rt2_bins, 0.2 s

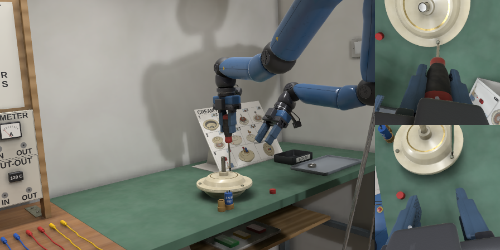R 469 -214 166, 33 58 -74, 87 -50 0, 50. L 569 -121 218, 0 0 -100, 96 -27 0, 30. Base. Camera -78 1168 438, 53 -84 -14, -85 -53 -6

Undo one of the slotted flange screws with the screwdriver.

0 128 128 128 128 128 128 119 128 129 129 128 128 43 255 128 128 128
